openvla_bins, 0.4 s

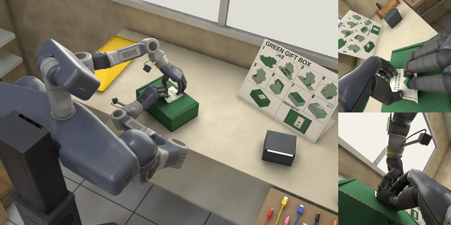R -34 -85 1707, 64 -5 76, 38 -84 -38, 8, tips 15 34 125, 21 57 125, 4 57 125, -12 54 121, -28 54 109. L 17 -98 1749, -1 71 71, -95 -24 22, 40, tips 16 -18 124, 21 -71 125, 4 -74 124, -12 -77 122, -28 -79 109. Base. Camera 1263, 2 -71 -71

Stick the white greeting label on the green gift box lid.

128 128 128 128 128 128 59 128 127 127 128 131 128 128 130 128 128 132 128 128 133 128 128 128 128 128 128 128 110 128 129 128 128 127 127 128 128 128 128 128 128 128 128 128 128 128 128
